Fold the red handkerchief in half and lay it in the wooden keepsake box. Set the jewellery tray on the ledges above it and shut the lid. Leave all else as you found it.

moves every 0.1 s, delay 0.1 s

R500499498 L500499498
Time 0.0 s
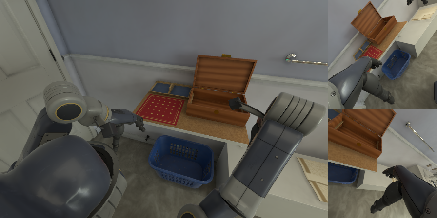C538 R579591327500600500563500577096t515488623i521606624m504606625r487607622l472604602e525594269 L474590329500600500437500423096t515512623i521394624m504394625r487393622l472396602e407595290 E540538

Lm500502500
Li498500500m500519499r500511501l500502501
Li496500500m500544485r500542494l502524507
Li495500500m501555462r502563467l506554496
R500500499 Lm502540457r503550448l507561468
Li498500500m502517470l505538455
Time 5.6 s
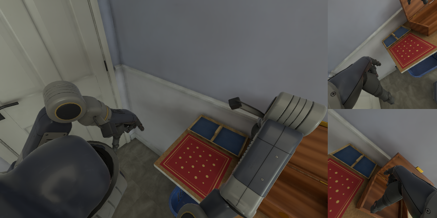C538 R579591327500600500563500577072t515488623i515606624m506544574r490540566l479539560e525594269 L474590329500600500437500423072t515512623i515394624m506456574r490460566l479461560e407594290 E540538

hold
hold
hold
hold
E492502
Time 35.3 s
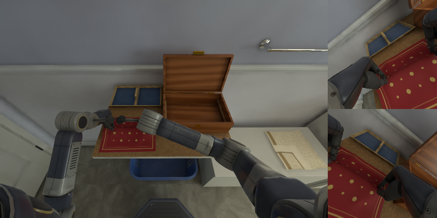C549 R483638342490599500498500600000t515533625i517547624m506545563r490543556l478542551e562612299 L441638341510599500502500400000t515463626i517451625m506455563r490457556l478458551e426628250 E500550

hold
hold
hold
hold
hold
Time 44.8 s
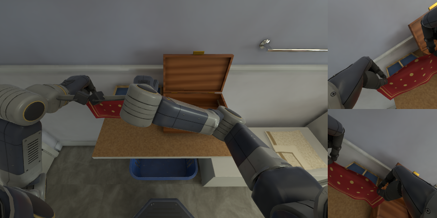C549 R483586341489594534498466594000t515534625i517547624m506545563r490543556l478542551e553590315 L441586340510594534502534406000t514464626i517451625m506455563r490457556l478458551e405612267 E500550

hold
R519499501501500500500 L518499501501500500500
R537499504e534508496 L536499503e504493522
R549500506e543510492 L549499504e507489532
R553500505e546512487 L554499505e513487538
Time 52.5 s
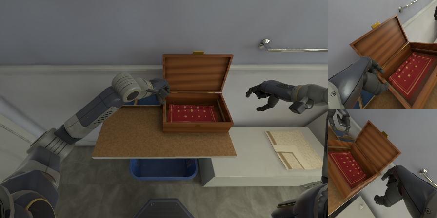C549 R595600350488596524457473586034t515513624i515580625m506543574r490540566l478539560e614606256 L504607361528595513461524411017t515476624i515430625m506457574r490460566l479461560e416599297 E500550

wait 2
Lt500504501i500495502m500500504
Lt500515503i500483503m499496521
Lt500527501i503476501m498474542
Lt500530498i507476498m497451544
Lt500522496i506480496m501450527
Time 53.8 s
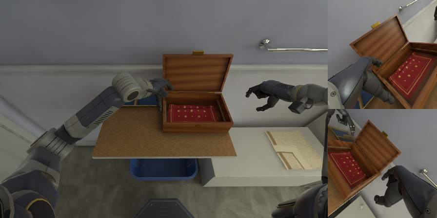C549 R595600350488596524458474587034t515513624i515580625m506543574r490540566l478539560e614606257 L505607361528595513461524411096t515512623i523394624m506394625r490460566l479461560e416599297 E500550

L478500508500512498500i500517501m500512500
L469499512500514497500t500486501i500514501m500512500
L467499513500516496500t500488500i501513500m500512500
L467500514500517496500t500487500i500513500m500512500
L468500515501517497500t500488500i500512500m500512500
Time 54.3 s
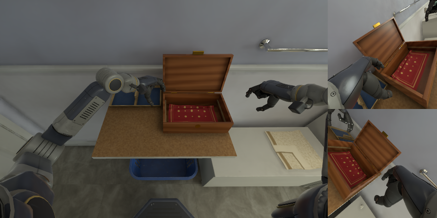C549 R595600350488596524458474587034t515513624i515580625m506543574r490540566l478539560e614606257 L493608365534594506444526421071t515496625i524413625m506408625r490460566l479461560e410598292 E500550

R500499499 L472501516501516498500t500489500i500505500m500512500
L476501517503516500500t500501500i501500500m501500500
L480501516506514504500t501491499i500506499m500504499r500499498l500500499
L484502514508512508500t500499500i500503500m500504500r500499500l500500499
L486502514509511510500t500496500m500505500l500499500
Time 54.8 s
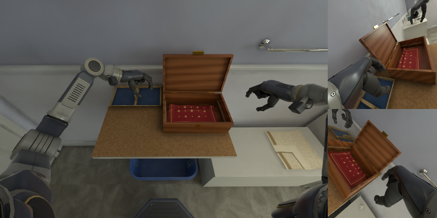C549 R595600350489596524458474587034t515513624i515580625m506543574r490540566l478539560e614606256 L479608374535594500424529442048t515485624i524424625m506420625r490460566l479461560e409594294 E500550

L487503515510511510500t500496500i500502500l500500501e504483514
L488504516510511509500t501481496i499508498m500507498r500500498l500500498e505484513
L488504517510511509500t500501500i500499500m500501500r500501500l500501500
L488504517510511510500t499506501
L488504517510511510500r500500501l500500501
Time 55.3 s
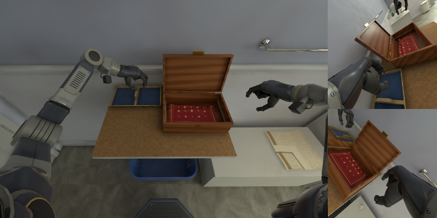C549 R595600350489596524458474587034t515513624i515580625m506543574r490540566l478539560e614606256 L471611383519598511409522464026t516471623i523431624m506429624r490460565l479461558e412586301 E500550

L488504516509511509500
L489505516509511509500t500501500
R499499499 L489506516510511510500
L490508514510510510500
L492511512508509508500
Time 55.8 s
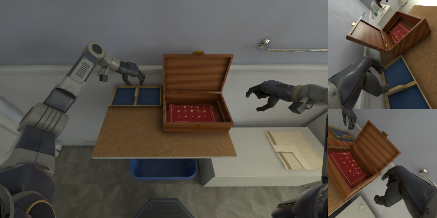C549 R595600349489596524458474587034t515513624i515580625m506543574r490540566l478539560e614606256 L464614394505596526401508488040t515481625i524426625m506426625r490460566l479461559e417580307 E500550

L493515512506507505500
L494521511503503503500
L496525510501501501500
L498526508
L499523505
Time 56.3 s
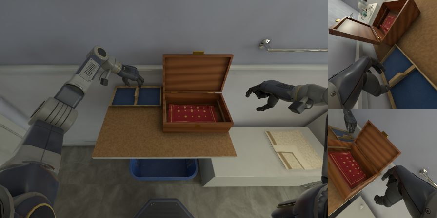C549 R595600350489596524458474587034t515513624i515580625m506543574r490540566l478539560e614606256 L461624401500594534400500499040t515481625i524426625m506426625r490460566l479461560e424579311 E500550

L499513501
L500503499
hold
hold
hold
hold
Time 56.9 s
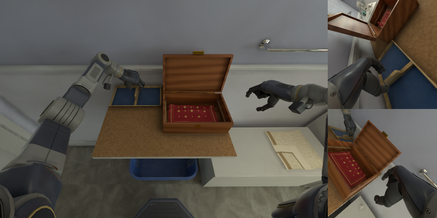C549 R595600349489596524458474587034t515513624i515580625m506543574r490540566l478539560e614606256 L461630403500594534400500499040t515481625i524426625m506426625r490460566l479461560e428580312 E500550

L499508496t500494500i500505500m500504500
L499516494
L499518495m500504500
L499515497t500495500i500504500m500504500
L499509498t500496500i500504500m500504500
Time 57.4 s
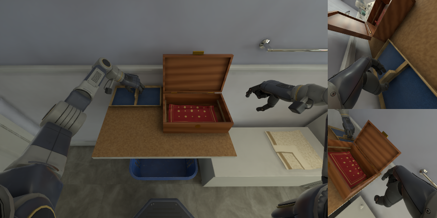C549 R595600349489596524458474587034t515513624i515580625m506543574r490540566l478539560e614606256 L460637401500594534400500498029t515475625i524431625m506430625r490460566l479461560e428583311 E500550

Lt500495500i500504500m500504500
Lt500495500i500505500m500504500
Lt500496500i500504500m500504500
Lt500495500i500505500m500504500
Lt500495500i500505500m500504500
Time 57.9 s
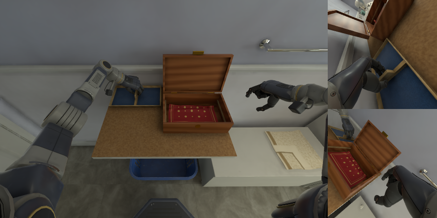C549 R595600349488596524458474587034t515513624i515580625m506543574r490540566l478539560e614606256 L460639401500594534400500498016t515468625i524438625m506437625r490460566l479461560e428584311 E500550

L500499499t500495500i500505500m500505500
Lt500495500i499500500m500505500
Lt500499500i499502500m501500500
Lt501492497i499504498m500502498r500500499
Lt501486495i499508498m499505497r500500497l501500497
L499498498t502482493i499510496m499508496
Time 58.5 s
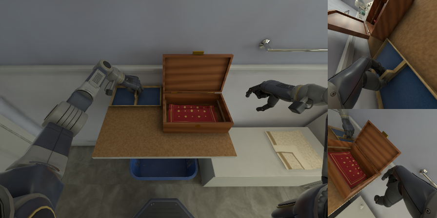C549 R595600350488596524458474587034t515513624i515580625m506543574r490540566l478539560e614606256 L460639402500594534400500498008t515464625i524441626m507440625r490460566l479461559e429583311 E500550

L500491498r500500497
L500484498t501483494r500500497l501499497e494492500
L500481498i498509497
L499482498r500500497l500500498
L500488498r500500497l500500498
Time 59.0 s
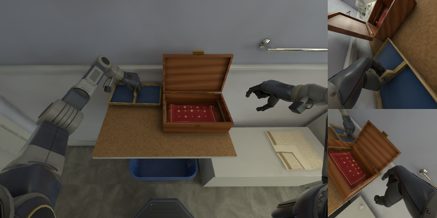C549 R595600349488596524458474587034t515513624i515580625m506543574r490540566l478539560e614606256 L461633401499594534400500499007t515463624i524441625m506441625r491460561l479460555e426581311 E500550

hold
Lr499499498l500499498
hold
hold
Lr500499499l500499499
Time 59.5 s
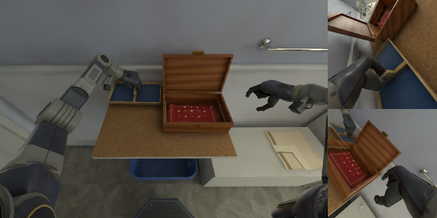C549 R595600349489596524458474587034t515513624i515580625m506543574r490540566l478539560e614606256 L460631401500594534400500498007t515463624i524441625m506441625r490459558l479460552e426581311 E500550

hold
L500499497
Lr500499499
L499499498
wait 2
L500492484500499500500
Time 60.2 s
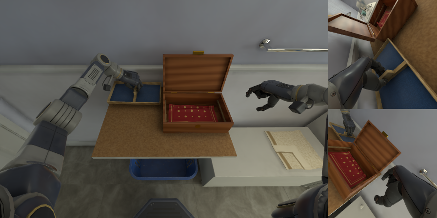C549 R595600349489596524458474587034t515513624i515580625m506543574r490540566l478539560e614606256 L461631401500594534400500498007t515463624i524441625m506441625r490458556l478459551e425581311 E500550

L499484468
L499480458
L499478455500499499500
L500478454499499499500e472509474
L500478454e475505476
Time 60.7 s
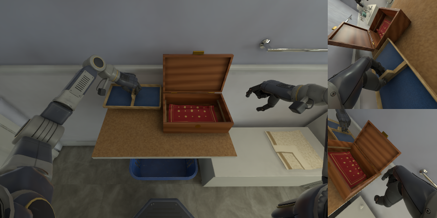C549 R595600349488596524457474587034t515513624i515580625m506543574r490540566l478539560e614606256 L461623385499594535400500497007t515463624i524441625m506441625r490458556l478459551e411589299 E500550

L502478454498499499500e479505477
L506479456e484505480
L518482463e493503490
L532486472e502500502
L543492484e511498514
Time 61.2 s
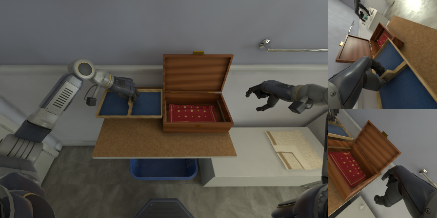C549 R595600350489596524457474587034t515513624i515580625m506543574r490540566l478539560e614606257 L465612363500594534400501495007t515463624i524441625m506441625r490458556l478459551e401591288 E500550

L548497495e518496521
L550499499e522495524
L549499500e524494524
L549499499e527494524
L549499499e529493523
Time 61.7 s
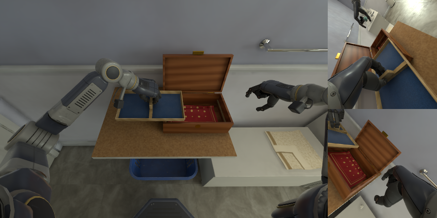C549 R595600350489596524458474587034t515513624i515580625m506543574r490540566l478539560e614606256 L491611359499595532400501495007t515463624i524441625m506441625r490458556l478459551e410589298 E500550

L549499499e530493521
L548499500e532492520
L547500500e534494517
L544501501e534494514
L537501501e529494511
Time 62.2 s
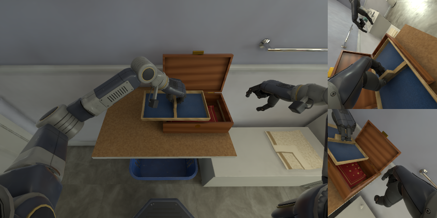C549 R595600350489596524458474587034t515513624i515580625m506543574r490540566l478539560e614606256 L518611360499595532400501495007t515463624i524441625m506441625r490458556l478459551e427585310 E500550

L529502501e524495508
L525502502e522498505
L524503502e522498504
L524503502e521498503
L521503502e520496503
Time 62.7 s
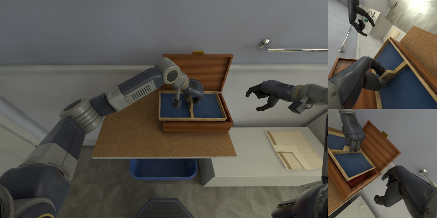C549 R595600350489596524458474587034t515513624i515580625m506543574r490540566l478539560e614606256 L535613362499595532400501495007t515463624i524441625m506441625r490458556l478459551e441582315 E500550

L513501501
hold
hold
hold
L499499499
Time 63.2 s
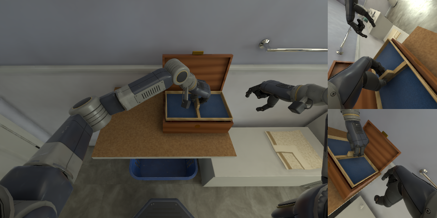C549 R595600350488596524458474587034t515513624i515580625m506543574r490540566l478539560e613606256 L542614363499595533400501495007t515463624i524441625m506441625r490458556l478459551e447581316 E500550

hold
L499499499500500499500
L498499500500500498500
L498499501
L498499500500500499500
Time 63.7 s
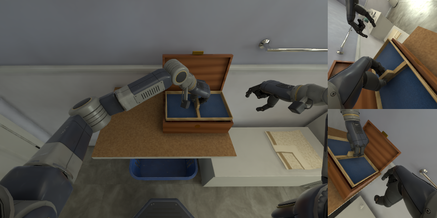C549 R595600350488596524458474587034t515513624i515580625m506543574r490540566l478539560e613606256 L541614363501595533400502495007t515463624i524441625m506441625r490458556l478459551e446582316 E500550

hold
hold
L499503499
L499507499
L499509498
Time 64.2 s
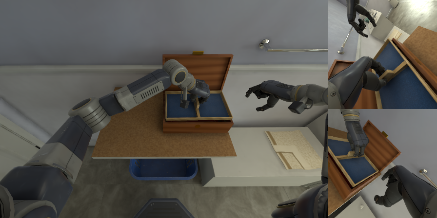C549 R595600350488596524458474587034t515513624i515580625m506543574r490540566l478539560e614606256 L541615364502595533400503495007t515463624i524441625m506441625r490458556l478459551e446583315 E500550

L499509498
L499512499
L498514499
L499514499
L499512499
